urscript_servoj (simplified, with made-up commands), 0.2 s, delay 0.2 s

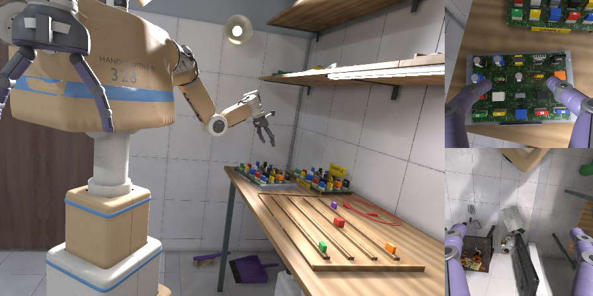R joints 150 59 -121 143 -81 34 129, 241 -341 1140, 0 0 -100, 77 64 0, 126, tips 0 -74 146, 0 74 147. L joints 19 27 50 93 48 -97 37, 284 728 994, 34 38 -86, 75 -66 0, 69, tips 0 43 146, 0 -42 147. Torso joints 591. Base. Camera 626 -602 1204, -40 90 -19, 90 42 11
right: servoj([2.6209, 1.0348, -2.1161, 2.5027, -1.4093, 0.5940, 2.2454])
right: rq_move(0)
right: set_thumb([0.000, -0.074, 0.146])
right: set_index([0.000, 0.074, 0.147])
left: servoj([0.3274, 0.4764, 0.8714, 1.6300, 0.8425, -1.6983, 0.6521])
left: rq_move(115)
left: set_thumb([0.000, 0.043, 0.146])
left: set_index([0.000, -0.042, 0.147])
set_torso([0.591])
set_base([0.000, 0.000, 0.0000])

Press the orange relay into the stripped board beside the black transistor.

halt
